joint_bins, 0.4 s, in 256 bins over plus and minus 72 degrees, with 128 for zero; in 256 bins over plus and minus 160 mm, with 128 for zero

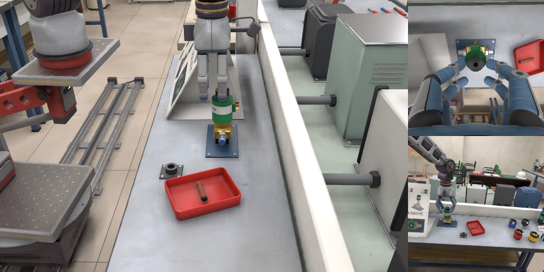R joints 34 34 94 0 52 50, 787 -330 129, 0 0 -100, 10 -100 0, 36, tips 19 -26 147, 18 26 147, -18 24 146, -18 -24 146. Torso joints 370. Base. Camera 866 -1019 463, -12 83 -54, 99 13 -2

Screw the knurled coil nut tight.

129 131 123 129 130 40 70 128 128 128 128 128 128 128 128 128 128 128 128 128 128 128 128
